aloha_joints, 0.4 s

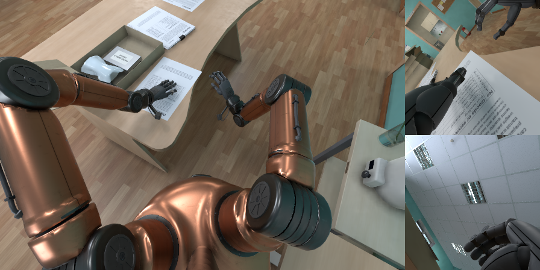R joints 32 82 0 79 -58 -95 -4, 603 -215 750, 90 37 -23, 22 9 97, 34, tips 13 16 105, 18 62 105, 3 62 105, -10 63 102. L joints 5 59 9 102 -34 -17 -16, 554 11 740, 16 -15 -98, -71 67 -21, 25, tips 47 -87 62, 23 -121 81, 3 -128 87, -15 -122 82. Torso joints 32. Camera 41 -16 1401, 43 -12 -90, -26 -97 0
[0.089, 1.032, 0.148, 1.773, -0.600, -0.300, -0.285, 0.31, 0.047, -0.087, 0.062, 0.023, -0.121, 0.081, 0.003, -0.128, 0.087, -0.015, -0.122, 0.082, 0.556, 1.438, 0.008, 1.381, -1.008, -1.654, -0.064, 0.42, 0.013, 0.016, 0.105, 0.018, 0.062, 0.105, 0.003, 0.062, 0.105, -0.010, 0.063, 0.102, 0.032]

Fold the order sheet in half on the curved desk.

[0.109, 1.053, 0.157, 1.751, -0.620, -0.296, -0.286, 0.30, 0.047, -0.087, 0.062, 0.023, -0.121, 0.082, 0.003, -0.129, 0.085, -0.015, -0.121, 0.081, 0.570, 1.471, 0.020, 1.346, -1.017, -1.696, -0.062, 0.42, 0.013, 0.016, 0.105, 0.018, 0.062, 0.105, 0.003, 0.063, 0.105, -0.010, 0.063, 0.102, 0.032]
